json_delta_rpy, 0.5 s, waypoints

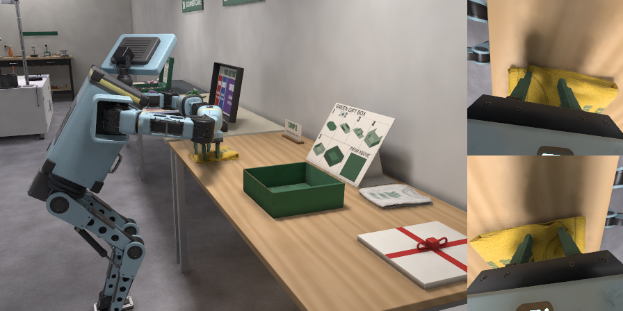R 501 -62 821, 1 4 -100, -100 -5 -1, 52. L 489 49 820, 0 -4 -100, 100 7 0, 52. Base. Camera -31 -2031 1404, 30 91 -27, 95 -31 -1

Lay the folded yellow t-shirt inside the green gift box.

{"right": {"position": {"x": 4.2, "y": -0.5, "z": -5.0}, "rotation": {"roll": -0.4, "pitch": 0.4, "yaw": 0.0}, "grip": 0.39}, "left": {"position": {"x": 4.8, "y": 0.2, "z": -4.3}, "rotation": {"roll": -0.1, "pitch": -0.2, "yaw": -0.1}, "grip": 0.39}}
